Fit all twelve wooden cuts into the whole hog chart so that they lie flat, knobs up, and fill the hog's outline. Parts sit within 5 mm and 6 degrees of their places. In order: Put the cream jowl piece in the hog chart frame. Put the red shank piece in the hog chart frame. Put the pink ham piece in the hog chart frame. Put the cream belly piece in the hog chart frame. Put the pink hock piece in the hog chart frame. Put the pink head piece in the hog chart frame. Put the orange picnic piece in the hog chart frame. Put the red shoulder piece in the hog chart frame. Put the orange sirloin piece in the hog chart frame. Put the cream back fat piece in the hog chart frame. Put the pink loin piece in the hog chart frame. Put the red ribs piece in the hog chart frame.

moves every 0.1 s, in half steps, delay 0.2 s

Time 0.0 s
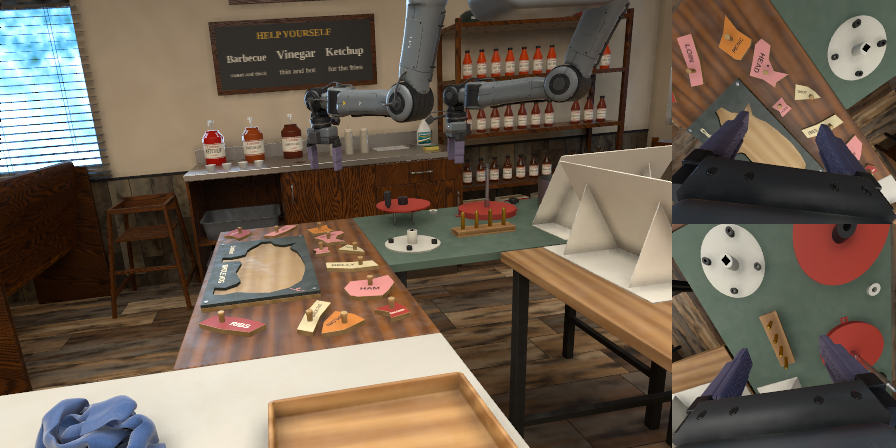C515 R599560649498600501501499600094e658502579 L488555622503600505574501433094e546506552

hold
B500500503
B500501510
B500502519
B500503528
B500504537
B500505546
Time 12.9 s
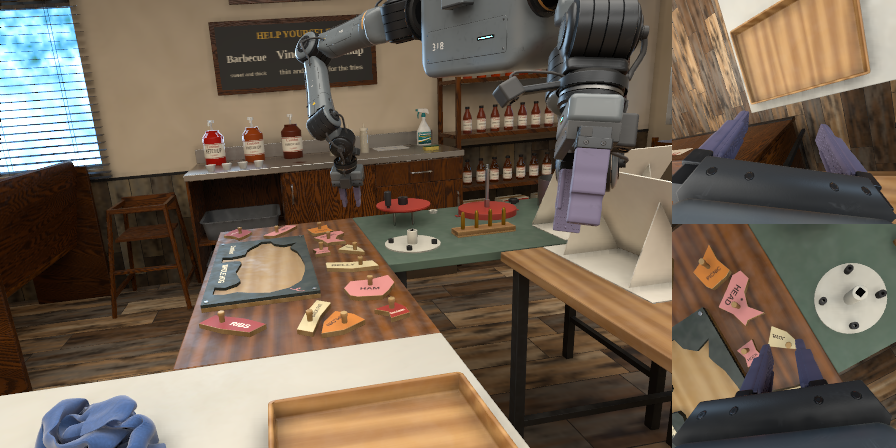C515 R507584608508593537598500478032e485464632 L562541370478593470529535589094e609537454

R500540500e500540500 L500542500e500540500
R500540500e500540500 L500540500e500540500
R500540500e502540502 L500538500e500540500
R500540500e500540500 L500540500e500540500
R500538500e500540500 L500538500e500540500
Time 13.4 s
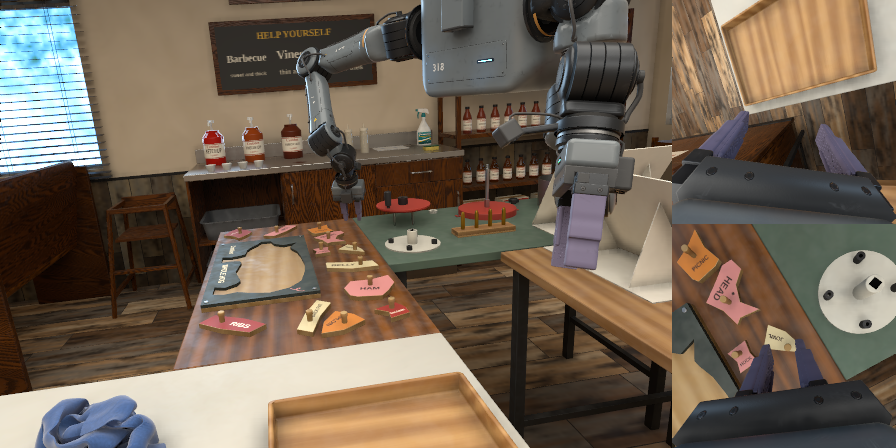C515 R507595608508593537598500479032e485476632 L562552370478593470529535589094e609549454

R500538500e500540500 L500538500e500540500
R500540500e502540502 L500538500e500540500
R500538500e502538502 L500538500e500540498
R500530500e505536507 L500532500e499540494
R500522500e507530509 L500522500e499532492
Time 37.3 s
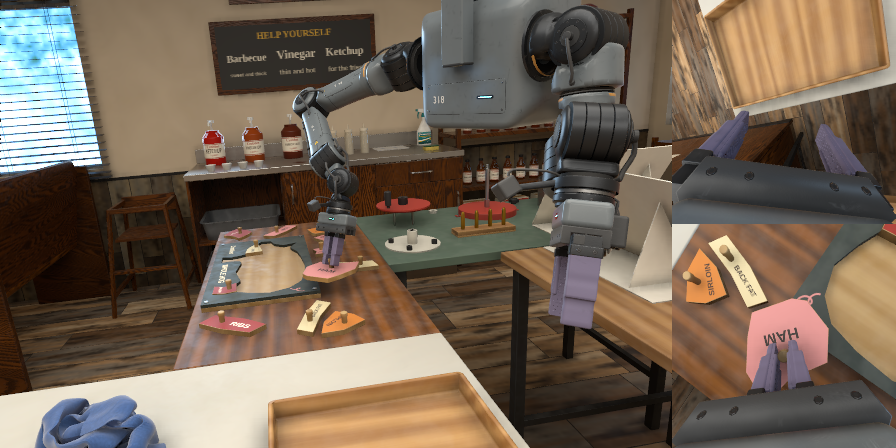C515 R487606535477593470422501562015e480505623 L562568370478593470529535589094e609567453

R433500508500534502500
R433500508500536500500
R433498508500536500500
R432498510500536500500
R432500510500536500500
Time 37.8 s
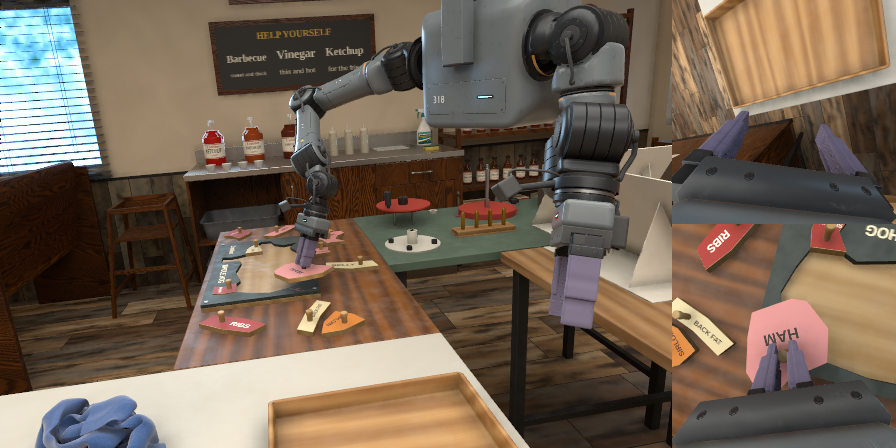C515 R468606537468592479447501585015e478504620 L562568370479593470529535589094e609566453

R433500508502536500500
R433500508502534500500
R437502509500534500500
R447510508500528500500
R459516505500522502500
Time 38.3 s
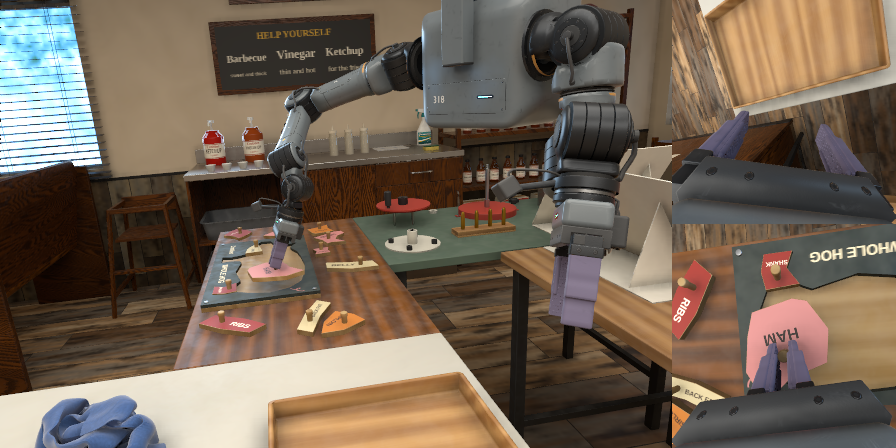C515 R449606540463593491479501598015e475505614 L562567370479593470529535589094e609566453

R480520502
R494518501
R502512502500500500500
R500506500
hold
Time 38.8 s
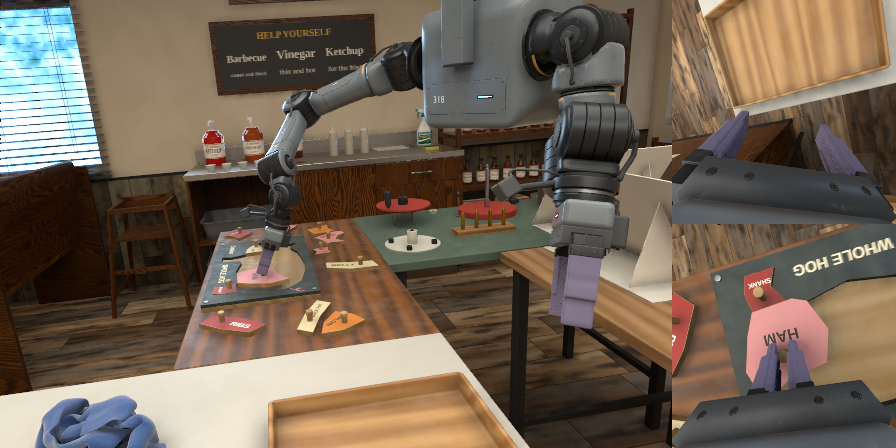C515 R442610542462592496492501600015e473507610 L562568370479593470529535589094e609566453

hold
hold
R502502500
R500506500502500500500
R500512500
R500516500
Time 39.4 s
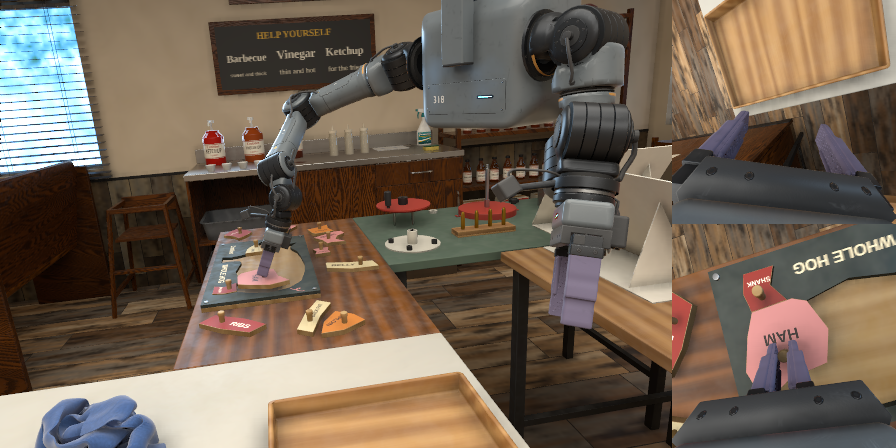C515 R442611541462592496493501600015e473508610 L562568370478593470529535589094e609566453

R498514498e497502492
R497510494e495500489
R495504491
R497504494
R498502496
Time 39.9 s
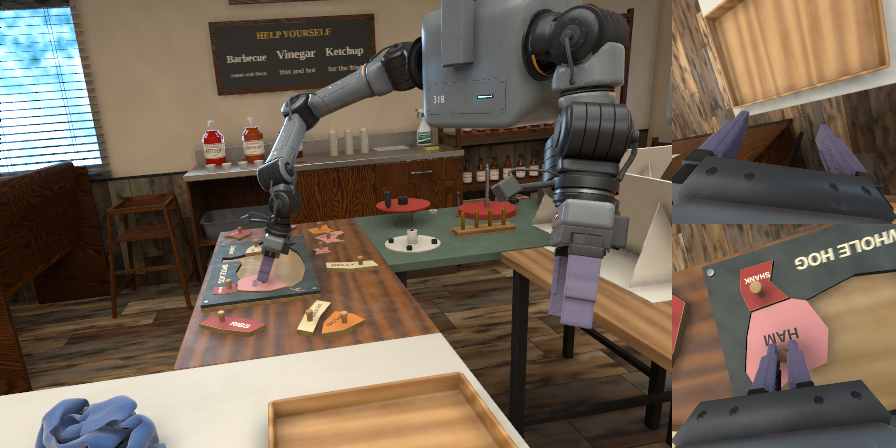C515 R441615541462592497493500600015e473509607 L562568370479593470529535589094e609566453

hold
hold
R500502498500500500517
hold
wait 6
R500500500
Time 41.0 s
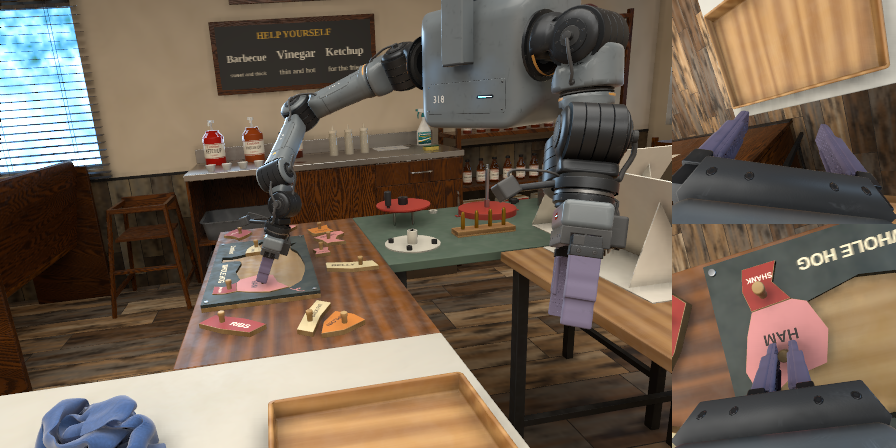C515 R441615540462592497493500600016e473510606 L562568370478593470529535589094e609566453

hold
hold
hold
R500478500500494500500
R504456502500484500500
R525452513500474500500
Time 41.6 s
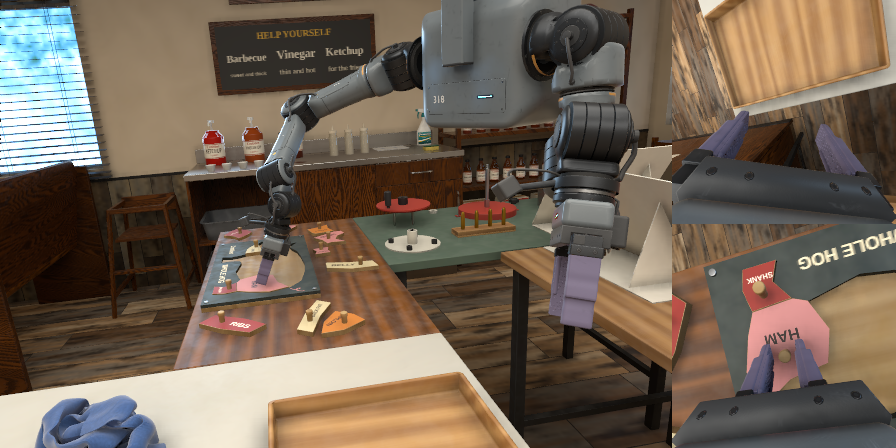C515 R441615540462592497493500600032e472510606 L562567370478593470529535589094e609566453

R550458524500468500500
R565474532500466500500
R569492532500464500500
R571500532500462498500
R571500534500464498500
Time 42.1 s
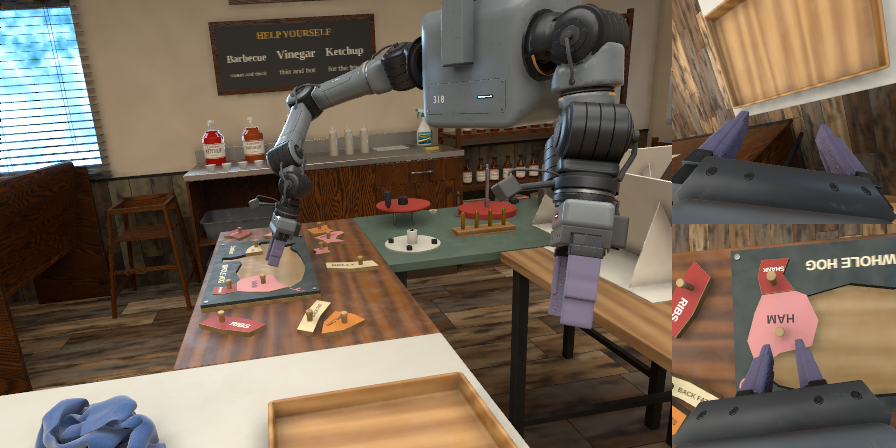C515 R450604544464592488468500595032e477502619 L562568370478593470529535589094e609566453

R571500534500464500500
R571500532500462500500
R569500532498462500500
R571500534498464500500
R571500534500464500500
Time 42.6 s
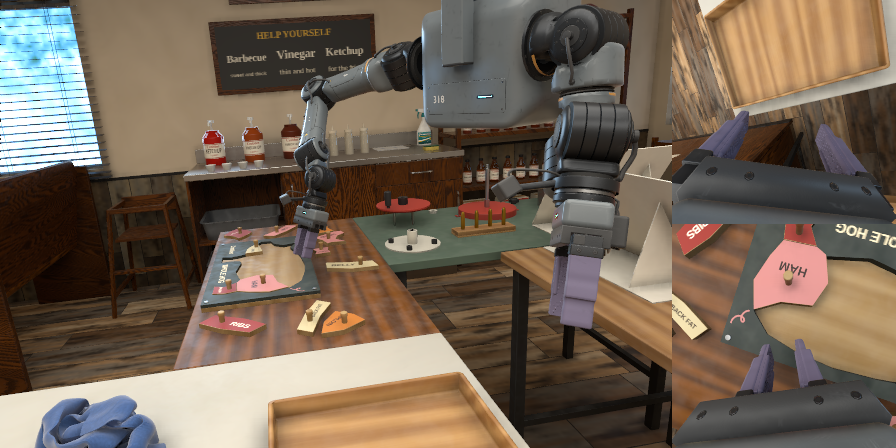C515 R470604553471593477437500577032e488496634 L562568370478593470529535589094e609566453

R571502532500462500500
R571502534500462500500
R571500534500464500500
R571502534500464500500
R569506532500464500500
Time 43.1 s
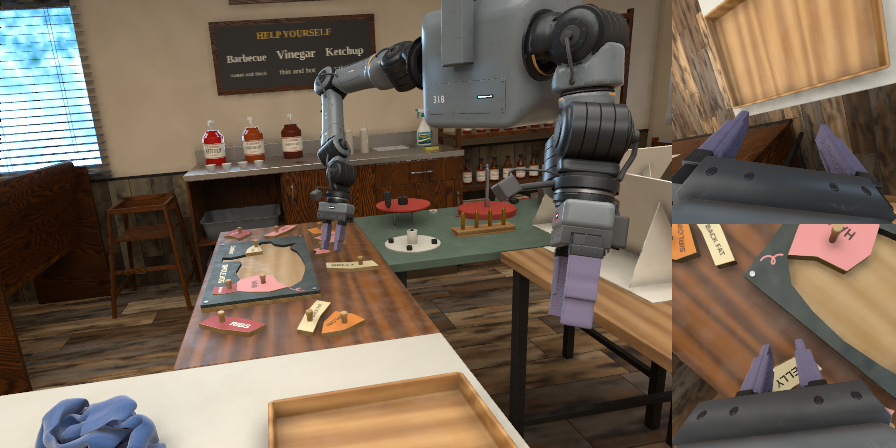C515 R490604562481593467414500550032e498489644 L562567370478593470529535589094e609566453

R559514527500468498500
R546522521500474498500
R525526511500482500500
R511524505500490500500
R502514502
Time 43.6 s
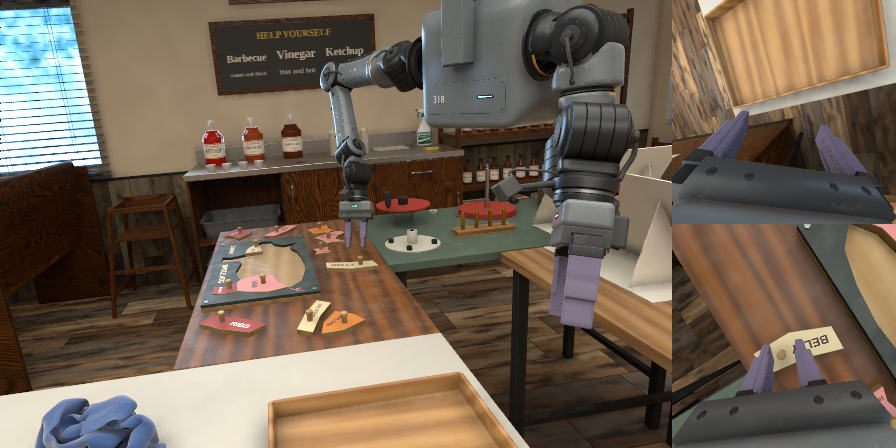C515 R508607570492593463402500521032e502486646 L562568370478593470529535589094e609566453

hold
R500502500
hold
R500500500
hold
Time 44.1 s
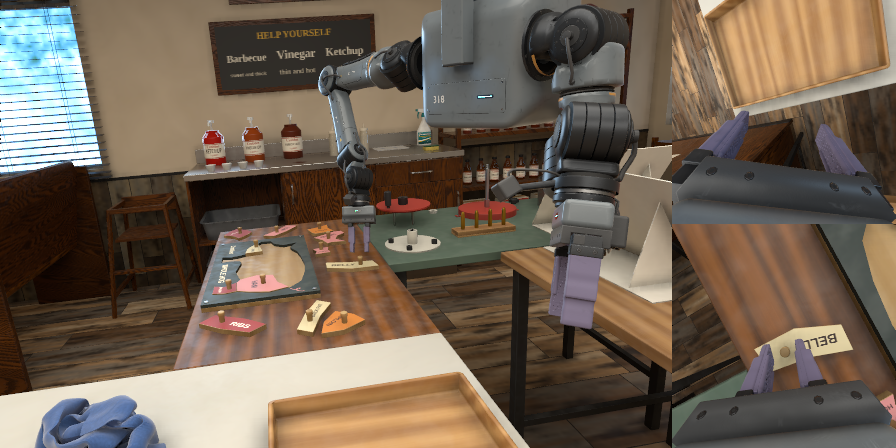C515 R509610571494593463401500517032e501488645 L562568370478593470529535589094e609566453

R500502500
R500516500
R500528500
R500530500
R500528500500500500468
R502518500
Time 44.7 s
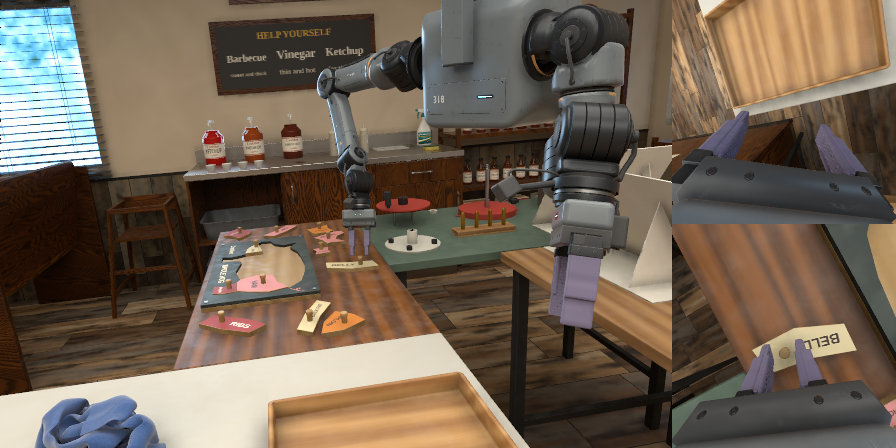C515 R509614571494593463401500517032e499491644 L562568370478593470529535589094e609566453

R500508500
hold
hold
hold
hold
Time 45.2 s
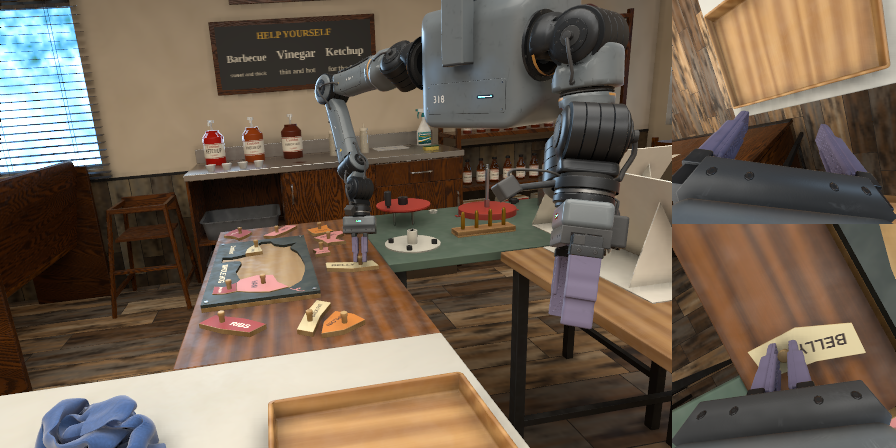C515 R509618571494593463401500517015e497494642 L562568370479593470529535589094e609566453

hold
R498478500
R494456499500502500500
R472444499500512500500
R446442494500524500500e531460524 Le498500500
R432456492500532500500
R425476491500534500500
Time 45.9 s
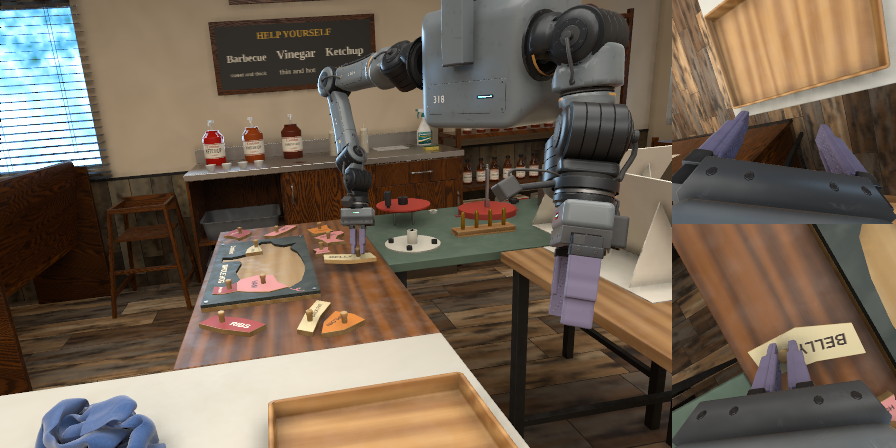C515 R506610571492593464402500521015e501487645 L562568370478593470529535589094e609566453

R424488493500534500500
R423490491500536502500
R422490493500536502500
R422490493500534500500
R422490493500534500500
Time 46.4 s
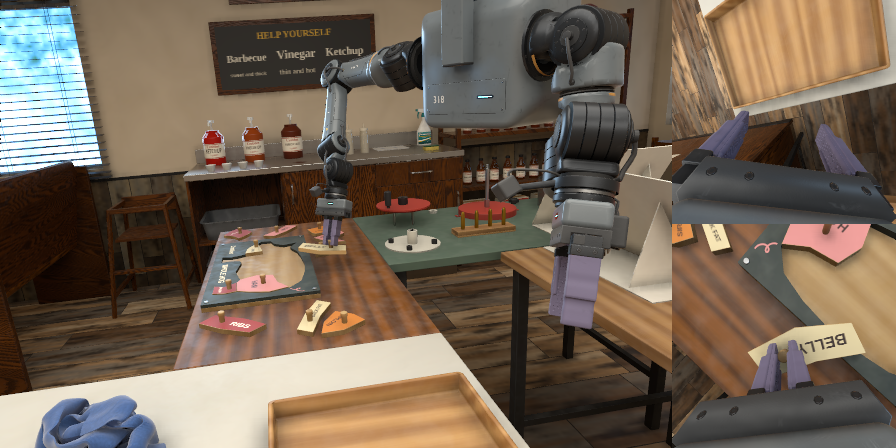C515 R486603569481593468414500552015e503485647 L562568370478593470529535589094e609566453

R422490493500536500500
R424490493500536500500
R422490493502536500500
R422490493502536500500
R423490491500534502500
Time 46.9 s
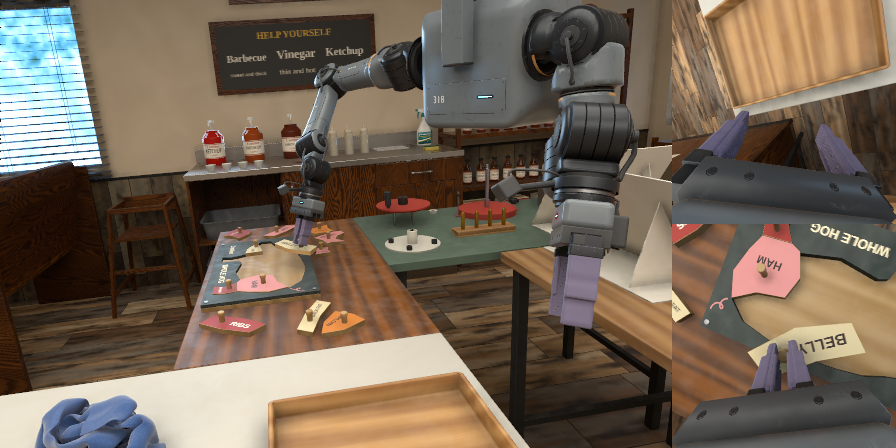C515 R464600567471593476437501577015e497488643 L562568370479593470529535589094e609566453

R424490493500534502500
R424490493500536500500
R424490493500536500500
R426490493500534500500
R436492495502530500500e466508462
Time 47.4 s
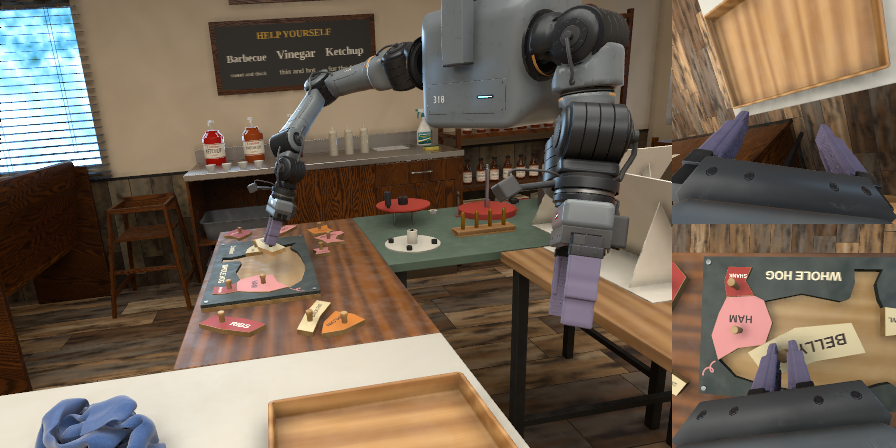C515 R442597566465593487467501594015e488492635 L562568370479593470529535589094e609566453

R448494496502524500500
R464494496500516500500
R480498498500510500500
hold
R498502500
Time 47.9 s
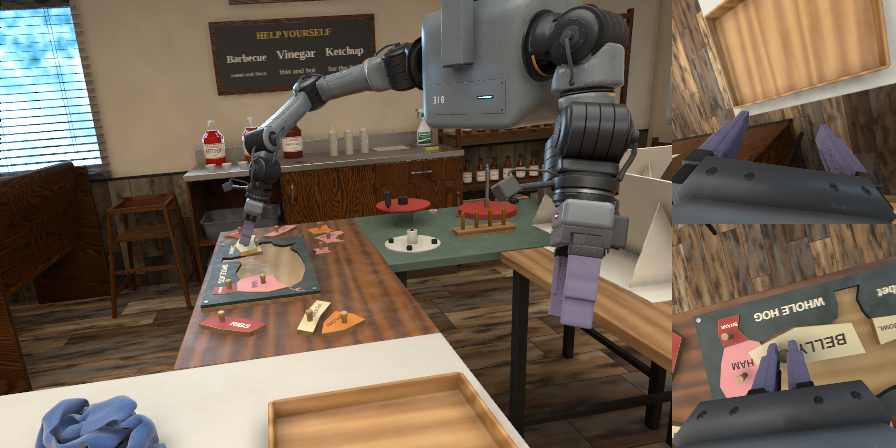C515 R426595564463593496492501600015e481495627 L562567370479593470529535589094e609567453

hold
hold
hold
R500504502 L500504500
R500518502e500516500 L500518500e502516500
R500534500e500534500 L500536500e502534500
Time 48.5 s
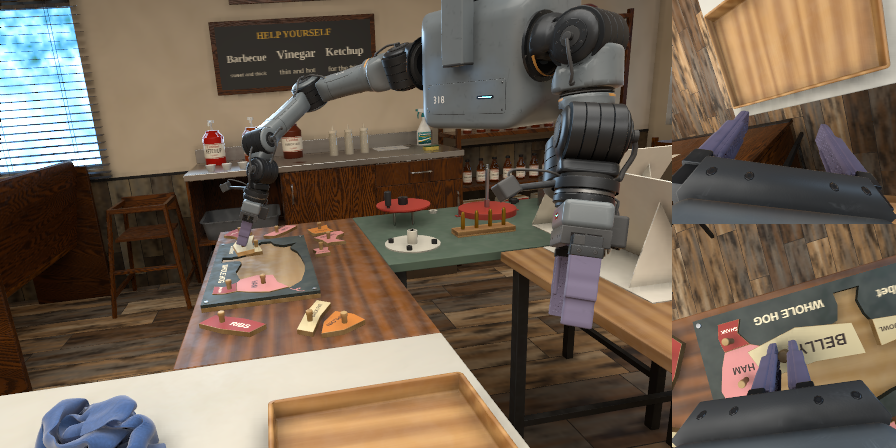C515 R425596564463593497493500600015e480495626 L562568370478593470529535589094e609567453

R502544500e500544500 L502546500e500542502
R500548500e498544498 L500548500e500542504
R498546500e498542498 L500546500e500542502
R500536500e500540500 L500536500e500540498
R500520500e502530504 L500520500e499532492
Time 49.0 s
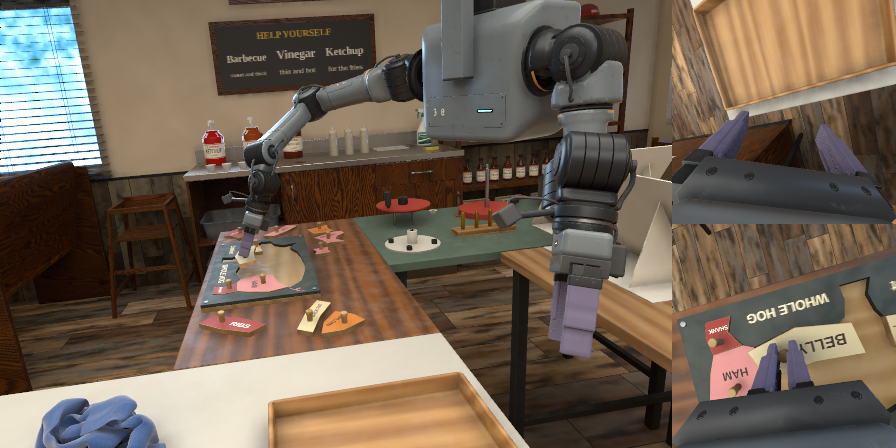C515 R425606564463593497493500600015e480504625 L562577370479593470529535589094e609575453

R500506500
L498500500
hold
hold
hold
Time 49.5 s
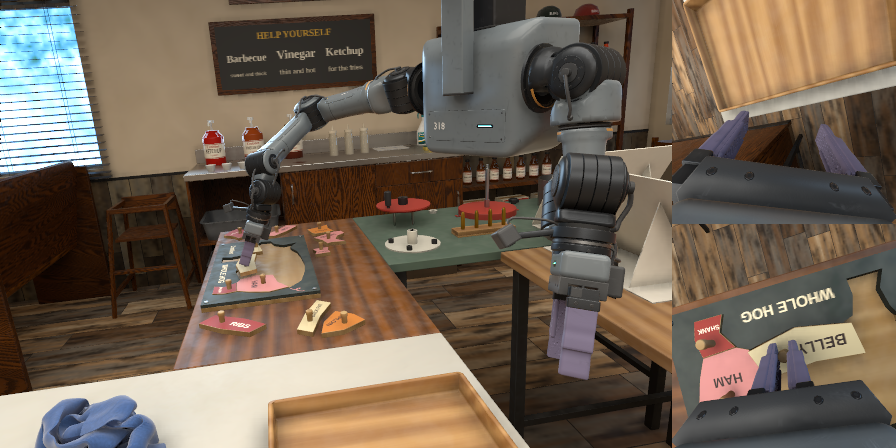C515 R425610564462593497493500600015e480510626 L562582370478593470529535589094e609582452

R500504500
R500508500
R500512500
R500516500
R498514498
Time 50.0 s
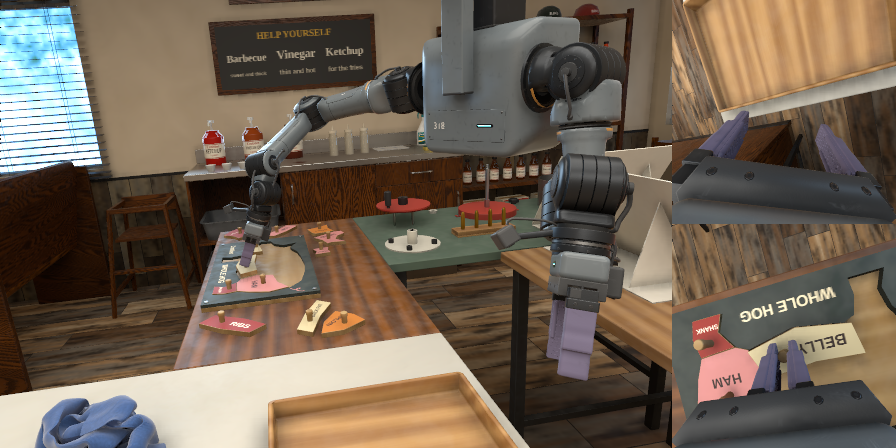C515 R425612564463593497493500600015e480511625 L562583370478593470529535589094e609581453

R499510494
R499506494
R498504496
R498502498
hold
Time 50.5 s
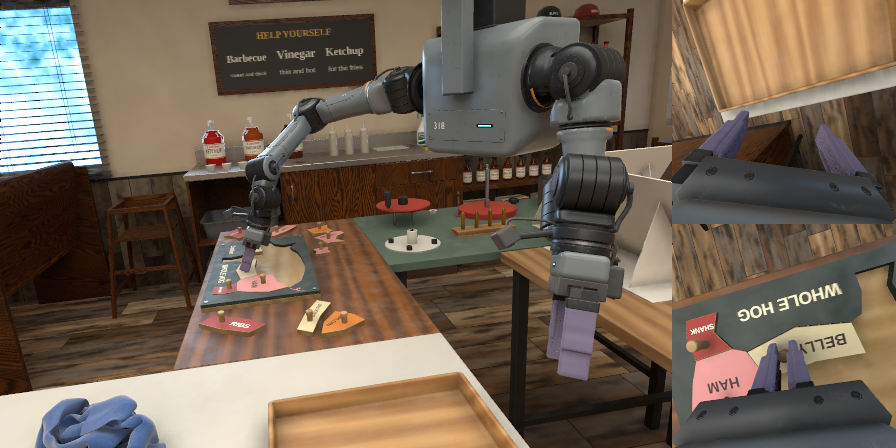C515 R425615563463593497493500600015e479512624 L562583370478593470529535589094e609581453

hold
R500502500500500500517
hold
hold
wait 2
R500500500
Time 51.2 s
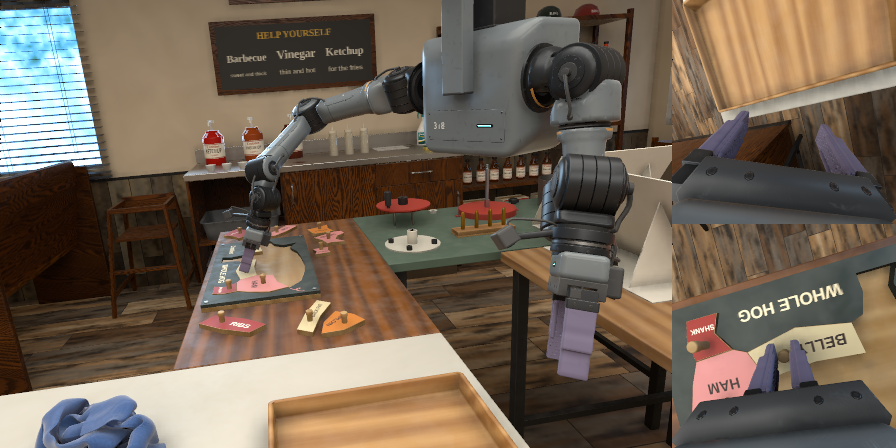C515 R425615563463593497493500600027e479512624 L562583370478593470529535589094e609582453

hold
hold
R500478500500498500500
R504458504500494500500
R523452525500492500500
R545456545500490500500
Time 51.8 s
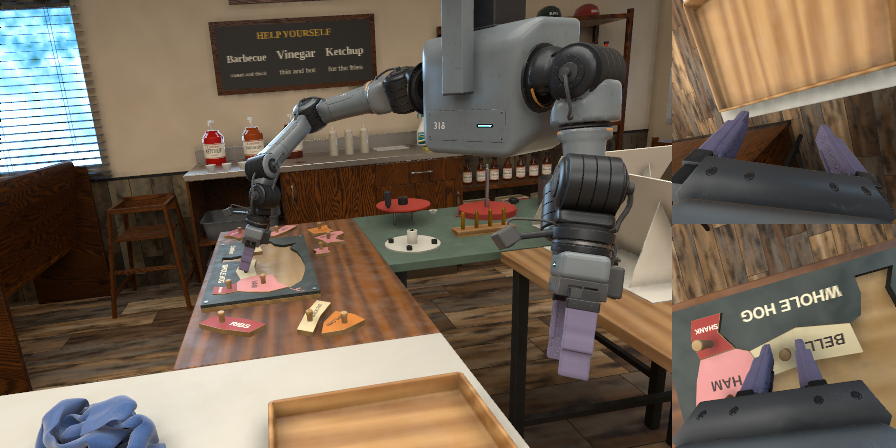C515 R425612563462593497492500600032e479512624 L562583370479593470529535589094e609582453

R563474562500486500500
R571492569500486498500
R572498571500486498500
R572500571500486500500
R574502573500486500500
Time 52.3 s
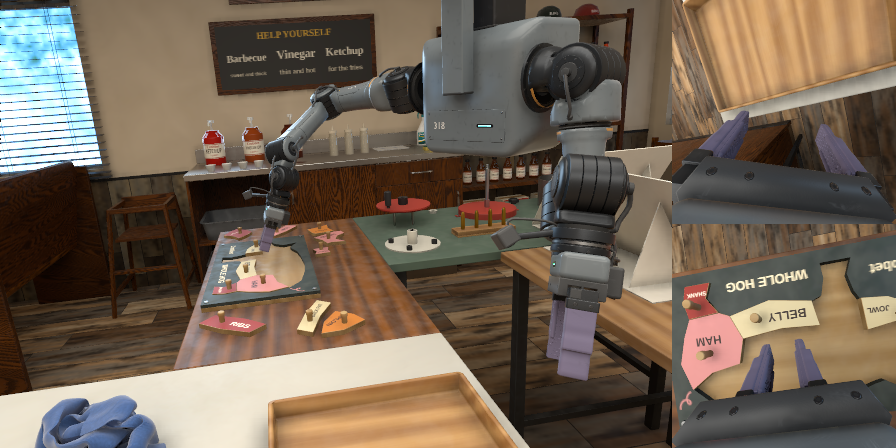C515 R440604578464593493481500598032e493503640 L562583370478593470529535589094e609582453

R574500571500486500500e587458546
R572500571500486500500e592458541
R572500571498486500500
R572502571500486500500
R569506568500486500500
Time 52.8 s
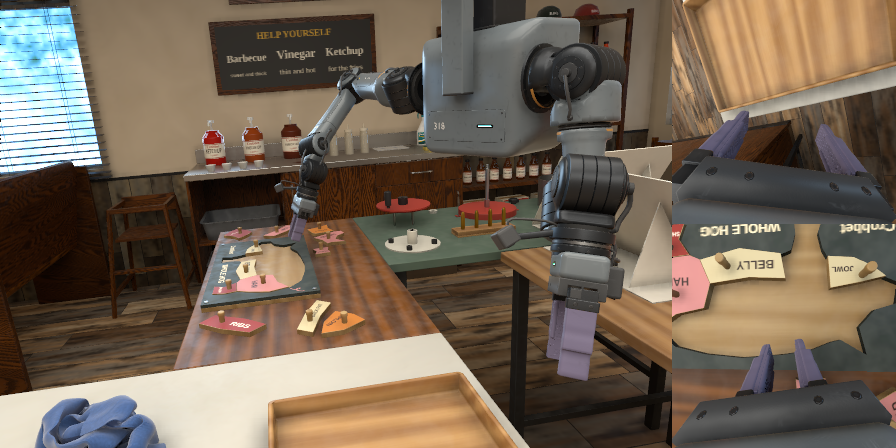C515 R461604598465593488467500595032e516492653 L562583370478593470529535589094e609582453

R558516557500488500500e551472508
R543524543500490500500
R526526523
R509522509500498500500
R500514502
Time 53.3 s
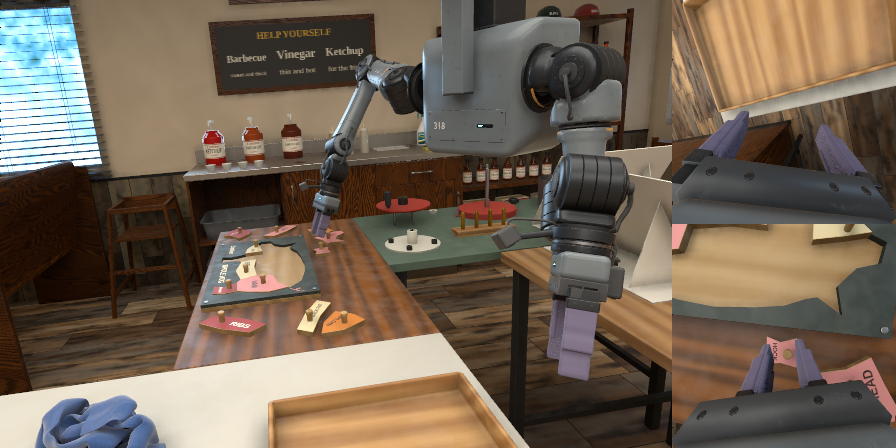C515 R477608613466593484457499590032e532482656 L562583370478593470529535589094e609582453

R500506500
hold
hold
hold
R500514500
R500530500
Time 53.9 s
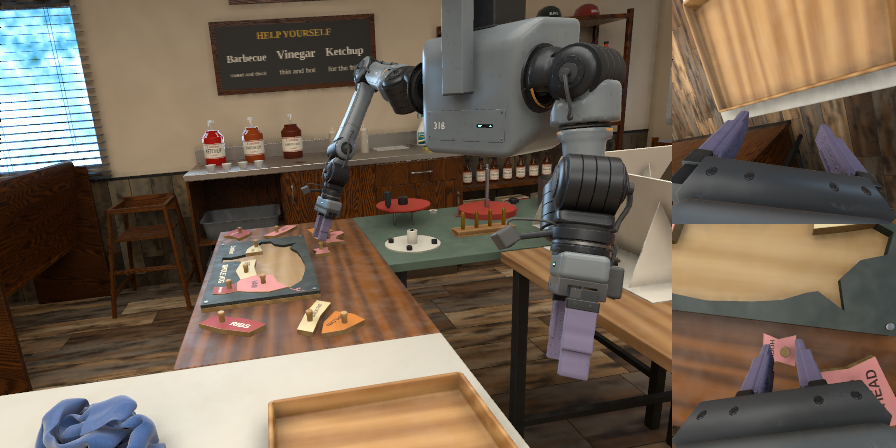C515 R478611613466593484457500590032e531483656 L562583370478593470529535589094e609582453

R500532500
R500526500500500500468
R500518500
R500508500
R500502500
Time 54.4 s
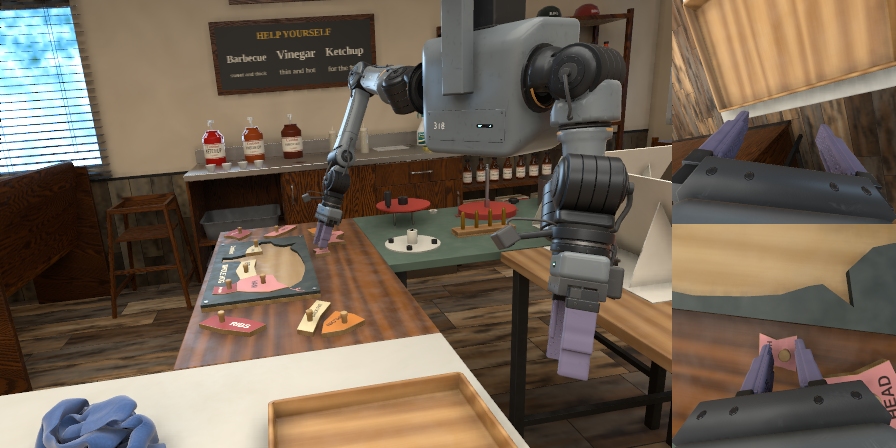C515 R478617613466593484457500590032e525487656 L562583370479593470529535589094e609582453

hold
hold
hold
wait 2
R498478500e522490505
R494456499498504500500e538478506
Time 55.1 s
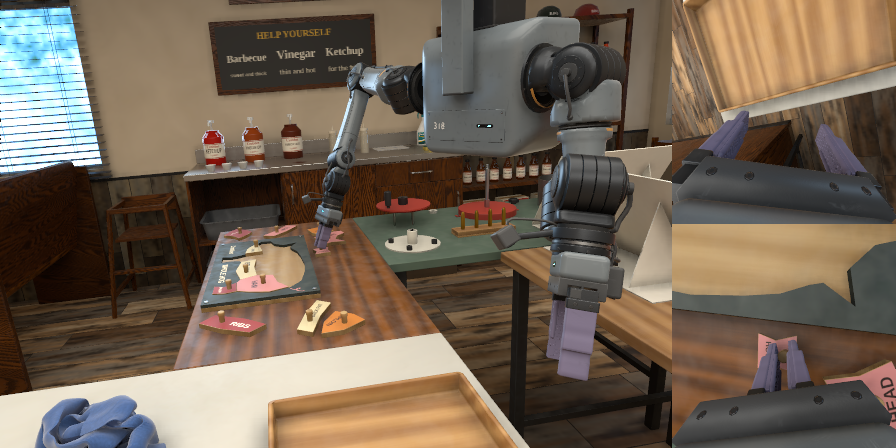C515 R477618613466593484457500590014e524488655 L562583370478593470529535589094e609582453

R476448497500516500500e530484503
R459454491500528498500
R449468486500536500500
R447484488500538500500
R445494488500536500500
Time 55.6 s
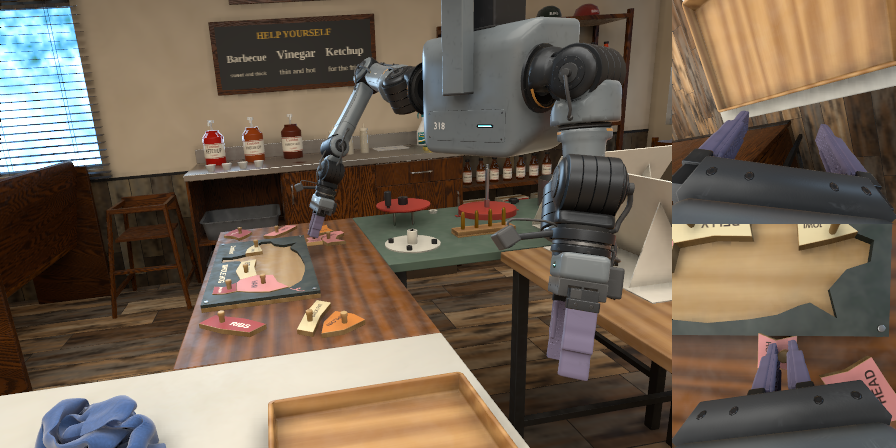C515 R471607612464593489471500596014e530484656 L562583370478593470529535589094e609582453

R445498488500536500500
R447498488500536500500
R447498488502538500500
R447500488502538500500
R447500490500536500500
